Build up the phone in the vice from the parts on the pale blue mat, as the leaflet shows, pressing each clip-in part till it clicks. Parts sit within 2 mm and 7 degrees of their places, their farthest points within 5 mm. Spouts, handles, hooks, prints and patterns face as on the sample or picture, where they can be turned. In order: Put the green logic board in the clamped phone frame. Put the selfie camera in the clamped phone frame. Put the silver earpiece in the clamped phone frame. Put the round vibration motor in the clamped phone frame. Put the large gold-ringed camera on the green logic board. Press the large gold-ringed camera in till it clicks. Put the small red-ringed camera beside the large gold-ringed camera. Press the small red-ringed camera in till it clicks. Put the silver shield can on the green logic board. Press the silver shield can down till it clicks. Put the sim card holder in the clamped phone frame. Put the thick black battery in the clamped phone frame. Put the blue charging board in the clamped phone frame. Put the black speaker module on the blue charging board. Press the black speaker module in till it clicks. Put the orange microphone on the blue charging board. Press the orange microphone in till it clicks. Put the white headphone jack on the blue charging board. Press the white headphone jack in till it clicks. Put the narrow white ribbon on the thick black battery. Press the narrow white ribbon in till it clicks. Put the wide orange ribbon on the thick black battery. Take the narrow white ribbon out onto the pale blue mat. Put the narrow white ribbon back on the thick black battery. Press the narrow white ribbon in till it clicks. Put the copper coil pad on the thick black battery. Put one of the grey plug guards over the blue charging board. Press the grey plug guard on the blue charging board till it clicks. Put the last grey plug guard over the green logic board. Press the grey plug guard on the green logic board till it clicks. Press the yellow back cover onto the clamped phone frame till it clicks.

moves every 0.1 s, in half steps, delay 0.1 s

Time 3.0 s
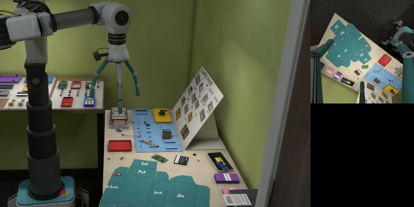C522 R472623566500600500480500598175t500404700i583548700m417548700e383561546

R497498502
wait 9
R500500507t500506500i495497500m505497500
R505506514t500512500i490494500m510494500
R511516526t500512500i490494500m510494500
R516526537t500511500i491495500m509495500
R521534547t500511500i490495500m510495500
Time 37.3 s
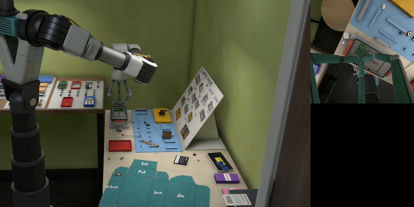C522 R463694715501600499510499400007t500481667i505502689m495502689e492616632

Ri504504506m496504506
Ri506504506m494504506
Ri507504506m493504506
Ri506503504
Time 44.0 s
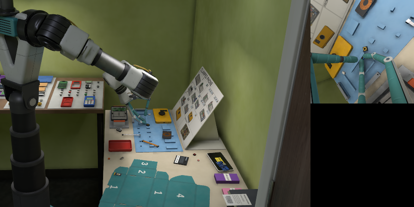C522 R497706697557582508419557489012t500481667i508504701m491503701e493624613

Ri495503495m507505495
Ri495503495m507505495
Ri495501497m507504496
Ri495498500m506501499
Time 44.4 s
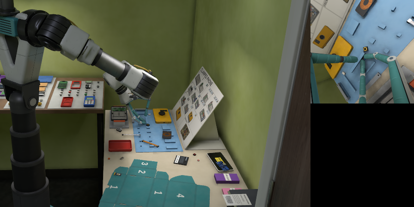C522 R497706697557582508419557489016t500481667i510508697m492508697e493624613

hold
hold
R500494498499500506500
R502490498498498512500
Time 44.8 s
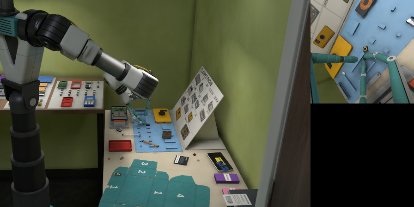C522 R497706697557582508419557489016t500481667i510507699m492509698e493624612

R505486497494498523500
R505486495493496533500
R507488495492496539500
R507492493492496541500
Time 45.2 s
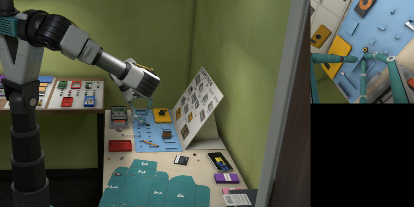C522 R497705696543590506411544486016t500481667i510506699m492509698e496621609

R507494493492496541500
R507494493492496541500
R507496493491496543500
R507498491491496543500
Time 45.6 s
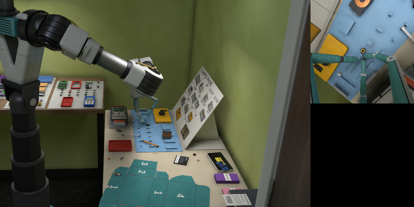C522 R498705695519598501403519482016t500481667i510506699m492509698e498619607

R507498491493496544500
R505500491494496542500
R505500493492496541500
R505502493492496541500
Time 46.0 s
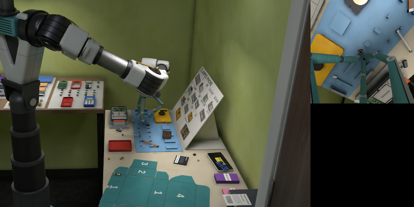C522 R497705693492600496403491479016t500481667i510506699m492509698e497619608

R505502493492496541500
R503504490492496541500
R503506490492496541500
R503508492492496539500
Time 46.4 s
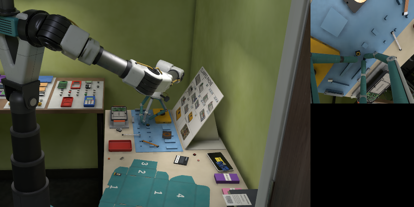C522 R497706691466594491409465478016t500481667i510506699m492509698e495620615

R503510494493498531500
R498510498497498520500
R496506497499498510500
hold
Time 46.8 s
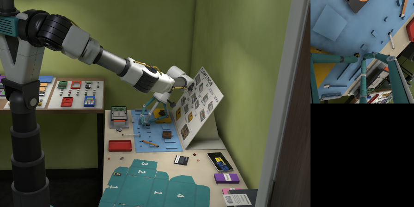C522 R497708690450585487418448478016t500481667i510506699m492509698e492621623

R498498498
hold
R498498500
hold
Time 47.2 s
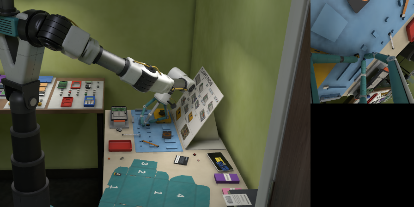C522 R497708690449585487418447477016t500481667i510507699m492509698e492621624

Ri505503500m495503500
Ri508505500m492505500
Ri511506500m489506500
Ri503501500m496501500
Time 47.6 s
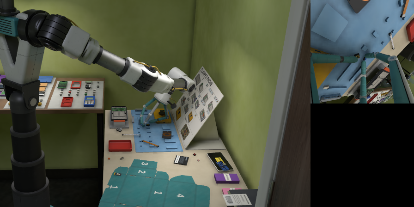C522 R497708690449585487418447478025t500481667i516510699m486513698e492621624

Ri498498500m501497501
Rm503495501
hold
Ri499499501
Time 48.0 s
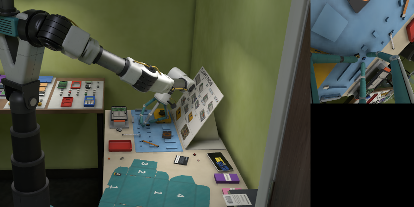C522 R497708690449585487418447478025t500481667i516510699m485510699e492621624

Rm500499500
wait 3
R496492499t500496500i517509494m483509495
R496486499501500496500i514508477m486508478
R494484499505496482500i507504469m492504470
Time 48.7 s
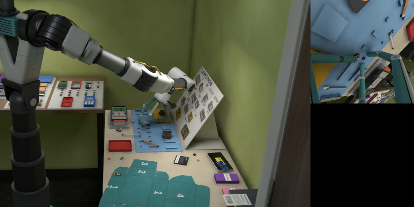C522 R497707690449585487418448478042t500478667i526515690m474515690e492621623

R490484499509492469500i498499477m502499477
R486484496512490461500i497498494m503498494
R484484498514490458500t500507497i494497502m506497502
R486484498514490458500t500499500i497499499m503499499
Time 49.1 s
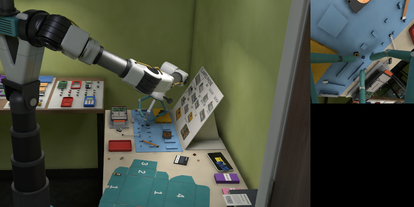C522 R497706690470595490410468470036t500479667i522513671m477513671e496619612

R486486498514490458500t500498501i501501497m499500497
R486488498516490458500i500500497m500500497
R484488498516490458500i499499499m501499499
R484488498518488460500
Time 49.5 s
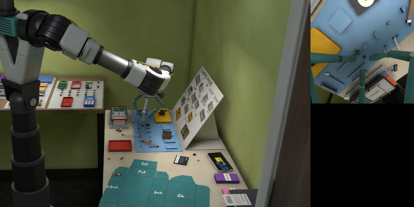C522 R497704690497600499407497463035t500477667i521512668m479512668e499617603

R484490496518488460500
R486492496518490460500
R486494496518490462500
R490494499512494473500
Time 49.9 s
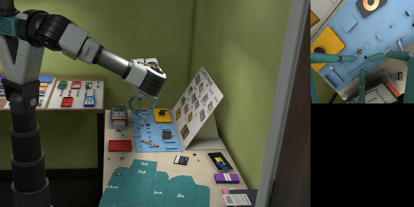C522 R496703690521597511413524458034t500477667i520512667m480512668e500616597

hold
R498496500
hold
hold
R498504500
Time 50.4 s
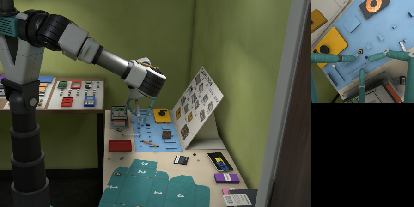C522 R496702690526596513415529457034t500477667i520512667m480512668e500616596

R498514500
R498530498
R496538497
R496536497
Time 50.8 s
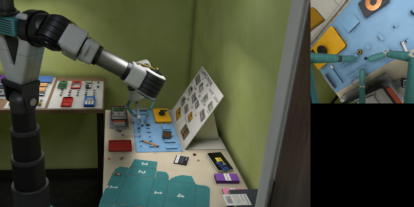C522 R496707690526596513414529457034t500477667i520512667m480512668e499618596

R498528498
R498514500
hold
hold
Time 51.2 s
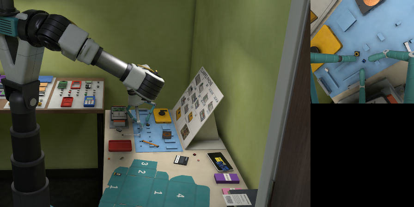C522 R496711690526596513415529457034t500477667i520512667m480512668e498619597

hold
Rt500505500i496497500m505498500
hold
Rt500503498i496498498m504498498
Rt500510495i488494494m511493494
Rt500500501i500500501m500499501
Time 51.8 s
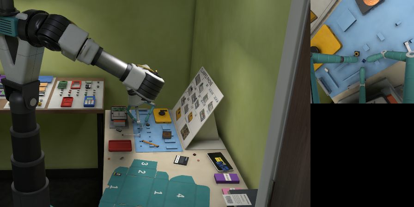C522 R496711690526596513415529457023t500482666i515509666m485509666e498619597

hold
Rt500495503m494503503
hold
hold
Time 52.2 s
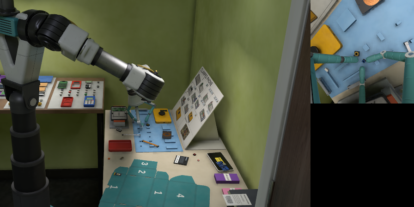C522 R496711690526596513415529457024t500482668i516509668m484509668e498619597

hold
R498500500
R498504500500502500500
R500510502500506500500
R500514502500508500500
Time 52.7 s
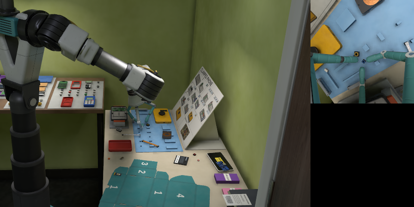C522 R496712690526596513414529458024t500482668i516509668m484509668e498620597

R500512502
R502510500500506498500
Rm498501503
R502508498
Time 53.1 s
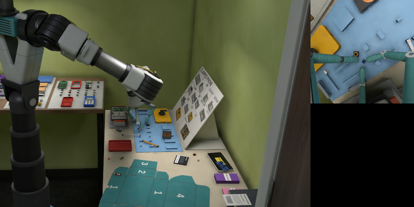C522 R496713691527596513412529462022t500482668i516509668m486508664e497621598

Rm497501506
Rm496501506
Rm496502507
Rt500503500i497499500m498501506
R505504497t500505500i495498500m501499504
R505500495t500505500i495497500m502499503
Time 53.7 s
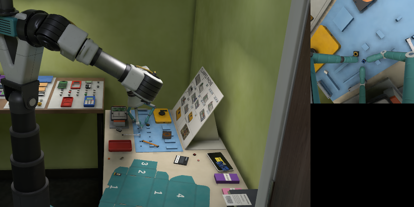C522 R496713691526596513412529462019t500484668i515509668m487508665e497621598

Rt500505500i496497500m502499503
R507500495t500505500i496497500m503498502
hold
Rm503498501
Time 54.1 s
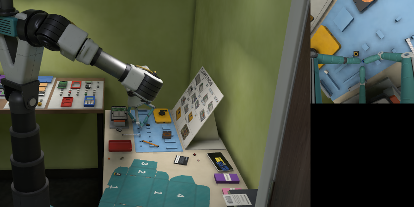C522 R497713690527596512412530462009t500491668i509505668m489507667e497620597

Ri499500500m501500500
Rm503498500
Rm504498500
R496498499i500501501
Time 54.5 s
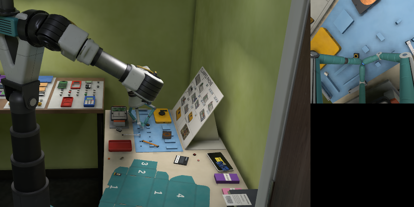C522 R497713690527595512412530462005t500492668i507504667m491505667e497620597

Rm503499500
Ri501502501
hold
hold
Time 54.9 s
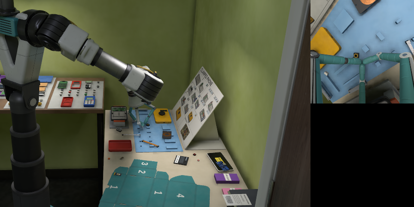C522 R497713690527595512412530462004t500492668i507504667m493504668e497620598

hold
hold
Rm501500500
Ri501502502
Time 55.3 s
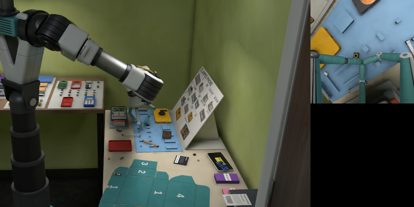C522 R497713690527595512412530462004t500492668i507504667m493504668e497620598

hold
Rm501501499
Rm500501499
hold
